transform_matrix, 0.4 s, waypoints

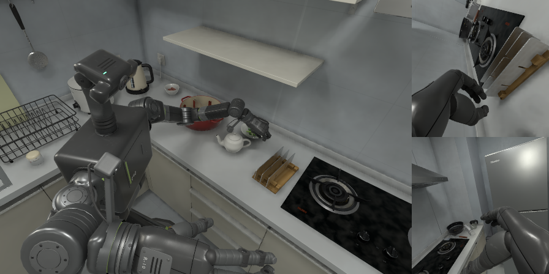R 410 -326 575, 67 54 -50, 74 -55 39, 96, tips 15 -12 123, 21 106 124, 4 106 125, -13 107 122, -28 104 102. L 543 420 156, 35 37 -86, -84 52 -11, 11, tips 15 -34 124, 21 -60 125, 4 -60 126, -9 -38 58, -21 -38 54. Base. Camera 385 -479 907, -11 74 -66, 98 17 3
right matrix: 0.063 0.738 0.671 0.410 0.637 -0.547 0.543 -0.326 0.768 0.394 -0.505 0.575; gripper: 0.096; thumb: 0.015 -0.012 0.123; index: 0.021 0.106 0.124; middle: 0.004 0.106 0.125; ring: -0.013 0.107 0.122; little: -0.028 0.104 0.102
left matrix: -0.408 -0.844 0.347 0.543 -0.767 0.523 0.371 0.420 -0.495 -0.115 -0.861 0.156; gripper: 0.011; thumb: 0.015 -0.034 0.124; index: 0.021 -0.060 0.125; middle: 0.004 -0.060 0.126; ring: -0.009 -0.038 0.058; little: -0.021 -0.038 0.054
base: 0.000 0.000 0.000

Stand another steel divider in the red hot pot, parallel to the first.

right matrix: 0.062 0.739 0.671 0.411 0.636 -0.547 0.544 -0.327 0.769 0.394 -0.504 0.575
left matrix: -0.494 -0.772 0.400 0.629 -0.712 0.623 0.323 0.339 -0.499 -0.125 -0.858 0.126; gripper: 0.010; middle: 0.004 -0.060 0.125; little: -0.021 -0.037 0.055
base: 0.000 0.000 -0.001
